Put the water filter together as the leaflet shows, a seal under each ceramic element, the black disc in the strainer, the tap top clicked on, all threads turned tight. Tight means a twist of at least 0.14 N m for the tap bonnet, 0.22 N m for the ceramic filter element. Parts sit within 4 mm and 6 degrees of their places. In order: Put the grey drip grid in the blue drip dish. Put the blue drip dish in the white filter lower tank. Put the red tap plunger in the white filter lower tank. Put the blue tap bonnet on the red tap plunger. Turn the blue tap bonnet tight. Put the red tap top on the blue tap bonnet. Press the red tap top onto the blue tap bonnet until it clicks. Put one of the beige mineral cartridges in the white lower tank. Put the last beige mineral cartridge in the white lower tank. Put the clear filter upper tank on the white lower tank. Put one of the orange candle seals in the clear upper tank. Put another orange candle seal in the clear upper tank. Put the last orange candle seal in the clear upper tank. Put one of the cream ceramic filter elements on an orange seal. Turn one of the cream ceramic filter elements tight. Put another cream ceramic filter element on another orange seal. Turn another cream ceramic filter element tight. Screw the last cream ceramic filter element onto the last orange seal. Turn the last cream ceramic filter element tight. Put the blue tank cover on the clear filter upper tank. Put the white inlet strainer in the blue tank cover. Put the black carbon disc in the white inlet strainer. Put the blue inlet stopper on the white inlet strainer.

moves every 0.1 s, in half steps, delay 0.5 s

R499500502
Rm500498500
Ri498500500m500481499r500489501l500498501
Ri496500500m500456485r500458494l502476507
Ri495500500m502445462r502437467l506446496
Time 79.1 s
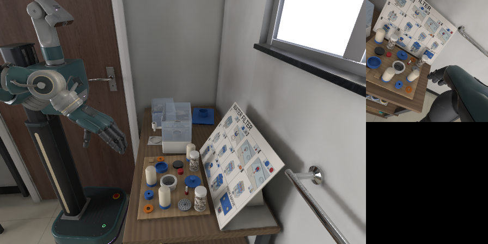C530 R437597370500600499600500494096t515488623i521606624m504606625r487607622l472604602e333533356

Rm502458456r503449447l507439468
Ri498500500m502482469r502476456l505461455
Rr501496479l501489465
Rm500499494l500501483
Rm500500495r500500498
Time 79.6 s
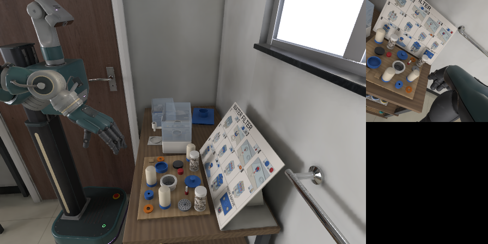C530 R437597370500600499600500494081t515488623i517606624m504562610r488563614l474577609e333533356

R499496504r500501496l501500497
R499486504e498490499
R499474502r500500498e500476500
R499464502r500500499e501466498
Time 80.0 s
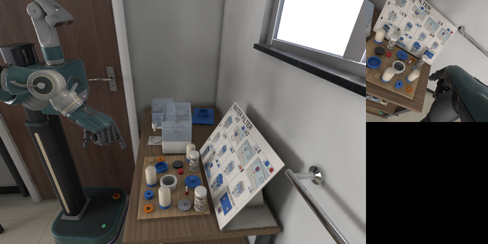C530 R437597370500600499600500494072t515488623i516605624m506544578r490539570l478539563e333533356

R499456502e499462498
R499446502e498460499
R499448502e498460499
R499454502e498460499
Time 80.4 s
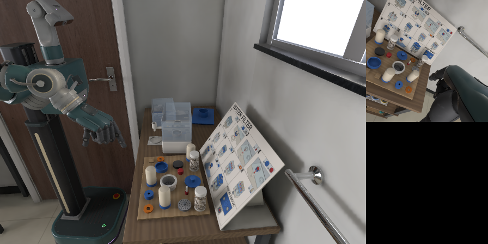C530 R437594370500600499600500494072t515488623i516605624m506544574r490540567l479539560e333531356

R499458504e501460498
R499456504e501458498
R499452502e499458498
R499452502e500456500
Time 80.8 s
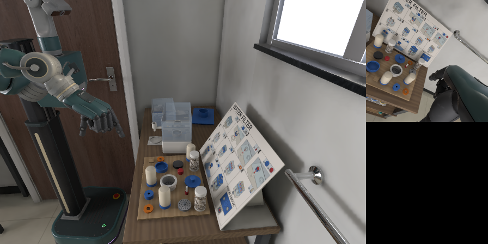C530 R437582370500600499600500494072t515488623i516605624m506544574r490540566l479539560e332522356

R501454502e500458500
R501460504e501462498
R499460504e499462498
R499458502e498460499
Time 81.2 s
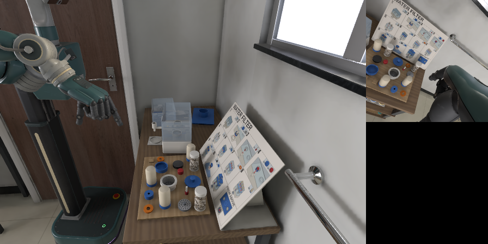C530 R437574370500600499600500494072t515488623i516605624m506544574r490540566l479539560e332512356

R499458502e498462499
R499462504e499464498
R499458504e499462498
R499456502e498460499
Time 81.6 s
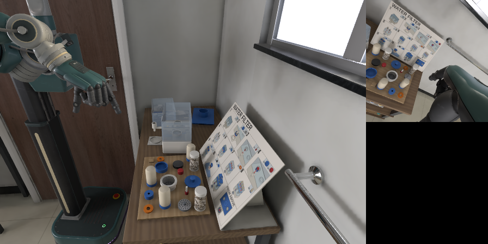C530 R437565370500600500600500494072t515488623i516605624m506544574r490540566l479539560e333503356

R499460502e500462500
R499472502e501464498
R499484504e501474496
hold
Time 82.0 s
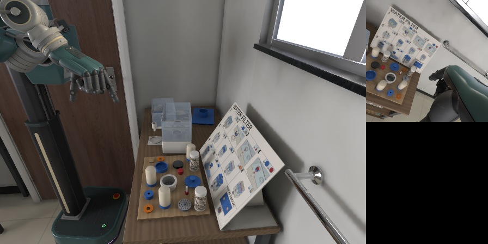C530 R437556370500600500600500494072t515488623i516605624m506544574r490540566l479539560e333495356

hold
hold
hold
hold
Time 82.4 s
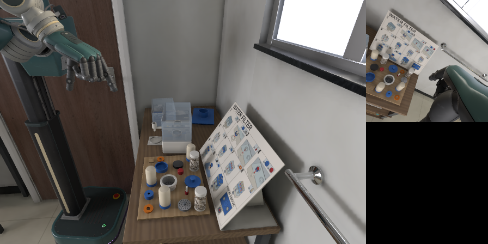C530 R437550370500600499600500494072t515488623i516605624m506544574r490540566l479539560e333487356

B499499502
B495498510
B490495523
B484491536
B478487547
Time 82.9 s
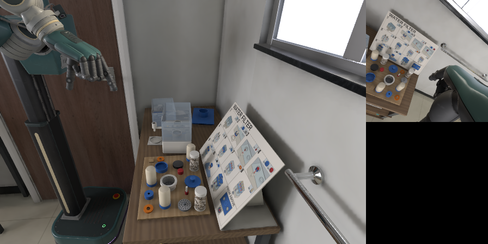C530 R437550370500600499600500494072t515488623i516605624m506544574r490540566l479539560e333487356

B474484557
B470482565
B468481572
B466480577
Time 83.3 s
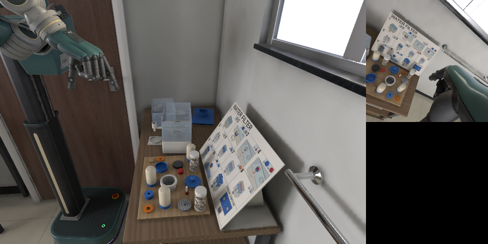C530 R439550374500600499600500500072t515488623i516605624m506544574r490540566l479539560e336487353

B465478579
B465478579
B466479576
B468480572
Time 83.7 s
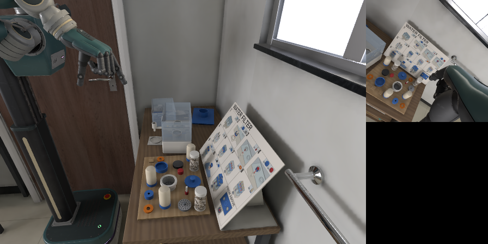C530 R441550383500600500599500516072t515488623i516605624m506544574r490540566l479539560e344487346

B471482566
B475485559
B479488548
B483491537
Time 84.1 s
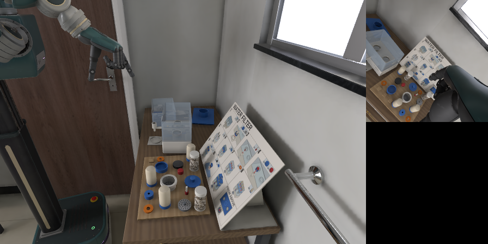C530 R443550399500600500591500541072t515488623i516605624m506544574r490540566l479539560e357487340

B488494525
B494497513
hold
hold
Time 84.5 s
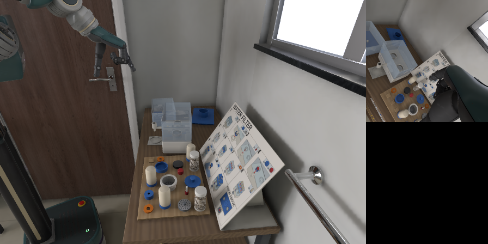C530 R442550411500600500583500556072t515488623i516605624m506544574r490540566l479539560e368487337

hold
hold
hold
R506510493500508500500t500501500i500499500
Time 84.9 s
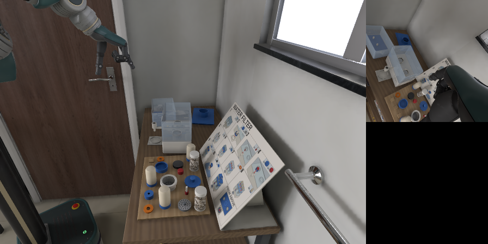C530 R441550414500600500580500560072t515488623i516605624m506544574r490540566l479539560e371486336

R516522488500516500500t500506502i500494502
R532540476500528500500t500512501i500489501
R547558468500538500500t500515501i500485501
R560574457500550500500i500488500
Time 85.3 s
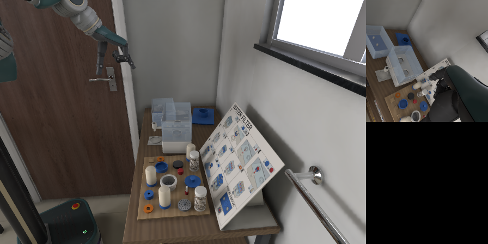C530 R441550414500600500580500560072t515488623i516605624m506544574r490540566l479539560e371487336

R568584451500558500500t500510500i500490500e563522514
R572588446499560498500t500512500i500488500e570552502
R572588446499562498500t500513500i500489500
R572588446499562498500t500510500i500489500
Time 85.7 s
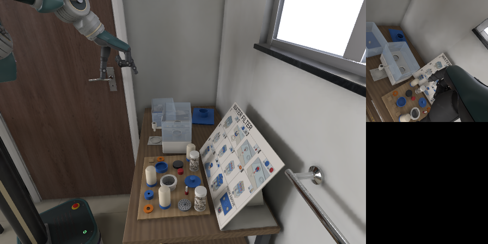C530 R448558409500600500590500544054t515499625i516593626m506544574r490540566l479539560e374483340

R572588446499562498500t500509500i500488500
R574588447499562498500t500508500i500495500
R572588446501562498500t500508500i499494500
R573588444501562498500t500504499i500493499l500500499
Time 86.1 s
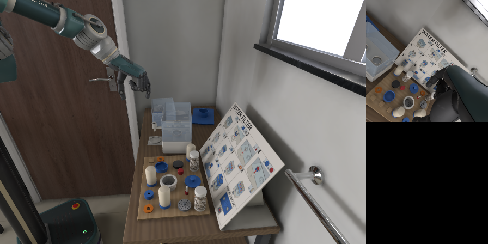C530 R461574399500600500600500508036t515511625i516581626m506544574r490540566l479539560e388492341

R571588443498562499500t501517495i502478494m500500497r500500497l500500498
R566588444498560499500t500503499i500496499m501500500r500500499l500500499
R560582453500556500500t501513497i502490497m500500499r500500498l500500499
R550570465498546499500t499493502i498512503m500500502r500500502l500500501
